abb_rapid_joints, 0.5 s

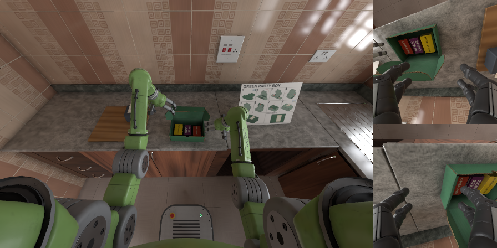R joints 5 -22 80 48 47 -105 -61, 569 -178 988, 34 21 -92, -6 98 20, 101, tips 18 -58 147, 18 59 147, -18 57 147, -18 -57 147. L joints -3 4 73 50 65 -139 -43, 605 124 1132, 30 -21 -93, 28 95 -12, 99, tips 18 58 147, 18 -58 147, -18 -57 147, -18 57 147. Torso joints 796. Base. Head 0 52. Camera 108 1 1636, 62 0 -79, 0 -100 0
T_ROB_R: MoveAbsJ [4.8,-21.5,79.8,48.2,47.0,-105.3,-61.3], vmax, fine, tool0;
T_ROB_R: g_MoveTo 101.5;
T_ROB_R: Set_thumb [18.4,-58.1,147.0];
T_ROB_R: Set_index [18.4,59.4,147.1];
T_ROB_R: Set_middle [-18.4,57.1,146.8];
T_ROB_R: Set_ring [-18.4,-57.3,146.5];
T_ROB_L: MoveAbsJ [-2.8,4.2,72.7,50.4,65.2,-139.3,-43.4], vmax, fine, tool0;
T_ROB_L: g_MoveTo 99.4;
T_ROB_L: Set_thumb [18.2,57.9,146.9];
T_ROB_L: Set_index [18.4,-57.6,146.6];
T_ROB_L: Set_middle [-18.4,-57.3,146.8];
T_ROB_L: Set_ring [-18.4,57.2,146.9];
Set_torso [795.7];
Set_base [0.0,0.0,0.0];
Set_head [0.1,51.9];

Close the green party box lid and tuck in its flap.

T_ROB_R: MoveAbsJ [17.2,0.1,75.7,32.3,65.6,-121.2,-78.3], vmax, fine, tool0;
T_ROB_R: g_MoveTo 100.3;
T_ROB_R: Set_thumb [18.4,-57.9,146.9];
T_ROB_R: Set_index [18.4,58.2,146.8];
T_ROB_R: Set_middle [-18.4,57.6,146.7];
T_ROB_R: Set_ring [-18.4,-57.7,146.5];
T_ROB_L: MoveAbsJ [7.5,18.8,57.3,43.4,72.1,-135.0,-67.8], vmax, fine, tool0;
T_ROB_L: g_MoveTo 100.1;
T_ROB_L: Set_thumb [18.2,57.4,146.7];
T_ROB_L: Set_index [18.4,-57.6,147.1];
T_ROB_L: Set_middle [-18.4,-57.8,146.7];
T_ROB_L: Set_ring [-18.4,57.6,146.8];
Set_base [-0.1,-0.1,0.0];
